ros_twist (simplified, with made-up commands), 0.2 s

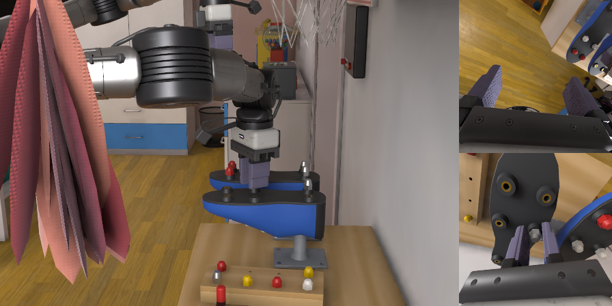R 575 6 152, 0 0 -100, -32 95 0, 22. L 545 297 362, 5 -4 -100, 13 -99 4, 94. Camera 375 -1044 500, 14 95 -27, 99 -15 -1

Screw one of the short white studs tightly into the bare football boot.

right_twist: {linear: {x: -0.001, y: 0.001, z: -0.002}, angular: {x: 0.00, y: 0.00, z: 2.22}}
right_gripper: {position: 0.022}
left_twist: {linear: {x: 0.000, y: 0.000, z: 0.000}, angular: {x: 0.00, y: 0.00, z: 0.00}}
left_gripper: {position: 0.094}
